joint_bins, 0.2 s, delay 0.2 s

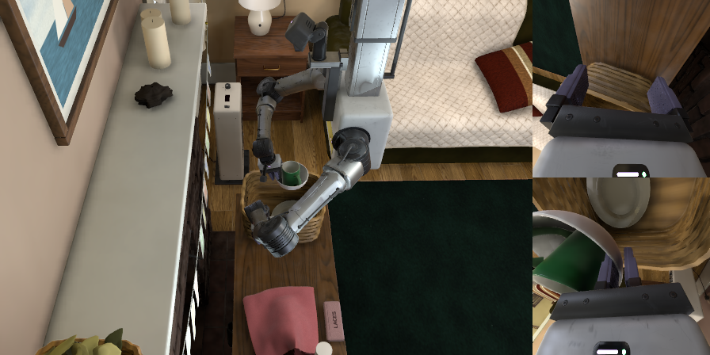R joints 51 29 -91 115 68 -87 1, 289 -63 763, -30 2 -95, 95 -7 -30, 13. L joints 77 47 -125 114 -101 61 -25, 315 245 736, -32 2 -95, 94 -7 -32, 94. Torso joints 324. Base. Camera 358 1365 2383, -1 -66 -75, -100 2 0

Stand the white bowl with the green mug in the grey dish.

118 123 122 107 118 140 117 0 128 128 128 128 128 128 128 254 128 128 128 128
